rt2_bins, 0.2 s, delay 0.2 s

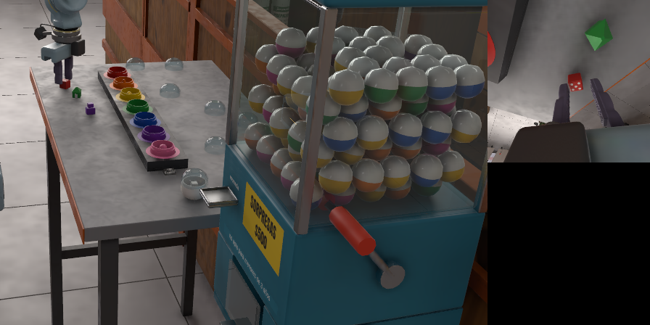R 376 402 30, 0 -1 -100, -68 -74 1, 30. Base. Camera 111 -1442 703, 34 83 -43, 94 -34 8

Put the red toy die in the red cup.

0 128 128 128 128 128 128 195 128 128 128
